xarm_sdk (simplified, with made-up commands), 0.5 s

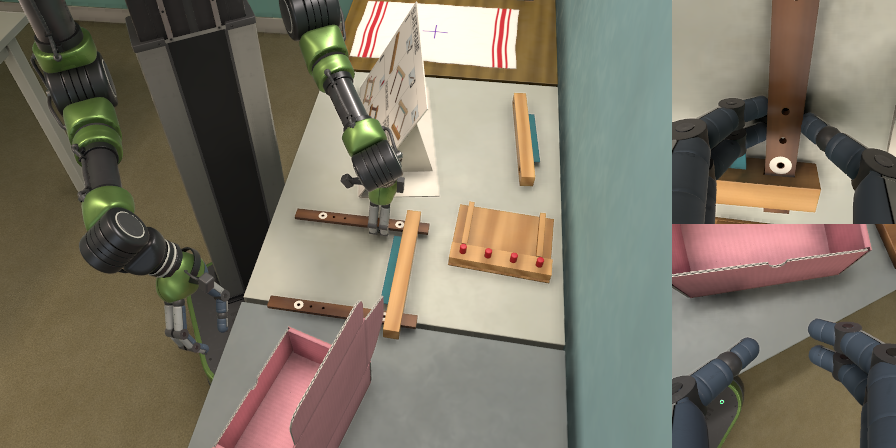R 477 -137 133, 49 10 -87, 56 -79 22, 38, tips 0 -28 145, 12 27 146, -12 27 146. L 271 259 19, 2 -4 -100, -83 55 -4, 21, tips 0 20 145, 12 -19 146, -12 -18 147. Base. Camera 1054 -60 1008, -63 17 -76, 34 94 -6
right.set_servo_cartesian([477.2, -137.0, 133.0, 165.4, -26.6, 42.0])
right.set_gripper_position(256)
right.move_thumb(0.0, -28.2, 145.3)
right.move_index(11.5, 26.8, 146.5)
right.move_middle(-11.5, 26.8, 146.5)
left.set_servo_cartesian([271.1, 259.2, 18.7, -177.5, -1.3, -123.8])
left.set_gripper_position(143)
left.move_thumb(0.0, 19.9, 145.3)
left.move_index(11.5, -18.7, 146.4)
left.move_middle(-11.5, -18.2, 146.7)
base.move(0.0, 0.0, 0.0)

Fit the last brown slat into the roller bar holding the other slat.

right.set_servo_cartesian([477.1, -137.0, 133.1, 165.4, -26.7, 42.0])
right.set_gripper_position(259)
right.move_thumb(0.0, -28.5, 145.4)
right.move_index(11.5, 26.5, 146.6)
right.move_middle(-11.5, 26.5, 146.6)
left.set_servo_cartesian([275.2, 264.4, 18.1, -177.5, -0.2, -123.8])
left.set_gripper_position(228)
left.move_thumb(0.0, 27.0, 145.4)
left.move_index(11.5, -25.6, 146.6)
left.move_middle(-11.5, -25.7, 146.9)
base.move(-0.1, 0.0, 0.0)
